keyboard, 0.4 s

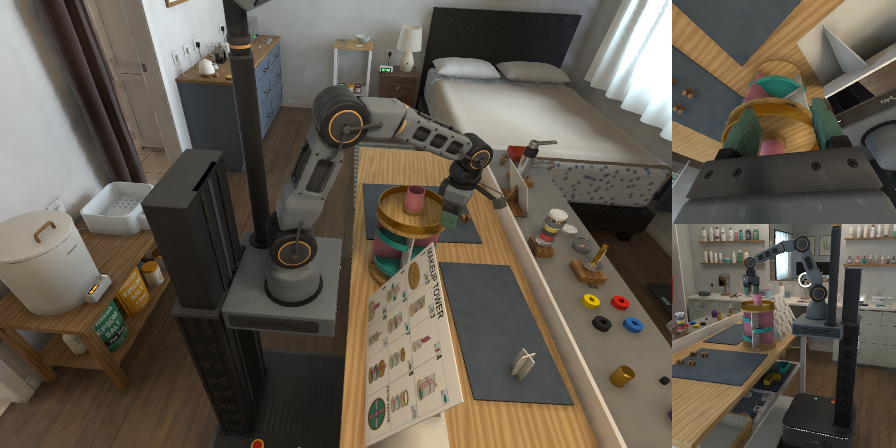R 329 575 744, 0 100 0, -54 0 -84, 63. Base. Camera 900, 2 64 77, 100 -3 0

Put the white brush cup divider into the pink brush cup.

> d48 f43 s72 q2
